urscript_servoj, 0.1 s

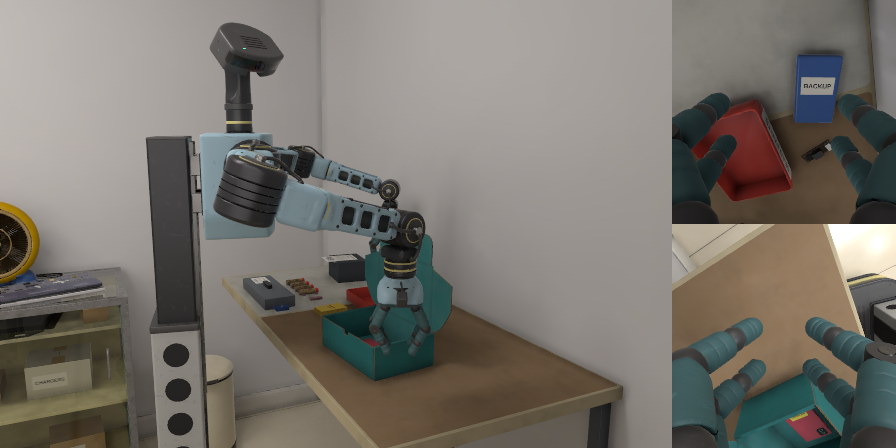R joints 87 101 -107 127 78 -74 -137, 319 -396 141, 0 0 -100, -97 26 0, 30, tips 19 -23 131, 19 23 131, -19 23 131, -19 -23 131. L joints 84 55 -102 77 -89 73 15, 531 361 120, 0 0 -100, 99 -13 0, 77, tips 19 47 131, 19 -47 131, -19 -47 131, -19 47 131. Torso joints 768. Base. Camera 9 -1332 541, 20 97 -17, 98 -20 -1
servoj([1.5235, 1.7560, -1.8614, 2.2239, 1.3679, -1.2935, -2.3833]) # right
rq_move(187) # right
set_thumb([0.019, -0.023, 0.131]) # right
set_index([0.019, 0.023, 0.131]) # right
set_middle([-0.019, 0.023, 0.131]) # right
set_ring([-0.019, -0.023, 0.131]) # right
servoj([1.4691, 0.9575, -1.7832, 1.3387, -1.5618, 1.2685, 0.2573]) # left
rq_move(78) # left
set_thumb([0.019, 0.047, 0.131]) # left
set_index([0.019, -0.047, 0.131]) # left
set_middle([-0.019, -0.047, 0.131]) # left
set_ring([-0.019, 0.047, 0.131]) # left
set_torso([0.768])
set_base([0.000, 0.000, 0.0000])

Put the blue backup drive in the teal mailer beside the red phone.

servoj([1.5237, 1.7527, -1.8615, 2.2199, 1.3691, -1.2932, -2.3840]) # right
set_thumb([0.019, -0.022, 0.131]) # right
set_ring([-0.019, -0.022, 0.131]) # right
servoj([1.4019, 0.8129, -1.7789, 1.1462, -1.5425, 1.2211, 0.2114]) # left
rq_move(106) # left
set_thumb([0.019, 0.043, 0.131]) # left
set_index([0.019, -0.041, 0.131]) # left
set_middle([-0.019, -0.041, 0.131]) # left
set_ring([-0.019, 0.041, 0.131]) # left
